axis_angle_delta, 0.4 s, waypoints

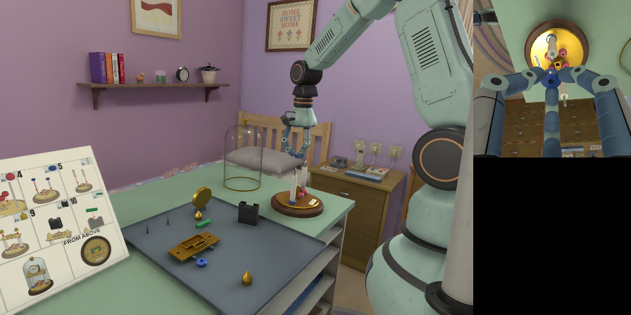R 417 -128 1060, 1 0 -100, 85 -53 0, 20, tips 0 -19 146, 15 9 146, -15 9 146. Base. Camera -67 681 1298, 66 -70 -27, -72 -69 3

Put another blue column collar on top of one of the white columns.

position: 0.0 -0.3 -0.2; rotation: -0.96 0.20 -0.20 0.3; gripper: 0.5; thumb: 0.0 0.8 -0.3; index: -0.9 -0.5 -0.4; middle: 1.0 -0.6 -0.5
base: 0.0 0.0 0.0
